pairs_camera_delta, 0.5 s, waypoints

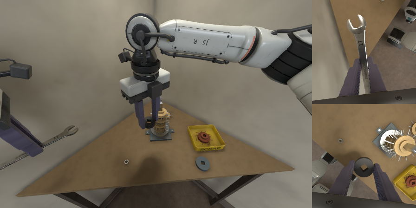R -25 57 391, -1 78 63, 77 -40 49, 45. L -327 117 305, 0 77 64, 71 45 -54, 17. Base. Camera 505, 0 -77 -64

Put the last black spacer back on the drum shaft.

R: position x=+38 y=-94 z=+45 rotation rx=+0.4 ry=-6.9 rz=-5.9 grip=-10 | L: position x=+0 y=+0 z=+0 grip=-17 | base forward=+0 left=+0 turn_left=+0.0
